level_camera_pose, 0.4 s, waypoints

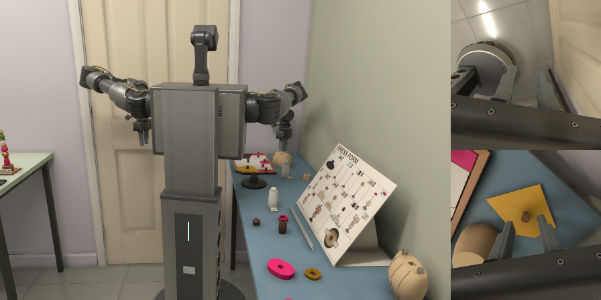R 347 577 1860, -1 100 -1, 61 1 80, 36. L -423 501 1699, 0 100 0, 39 0 92, 30. Base. Camera 627, 1 30 95, 100 -2 0
R587644715499600499561501580036 L394625675500600500539500592030 B500500500

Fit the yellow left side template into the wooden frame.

R586646715500600499561501580027
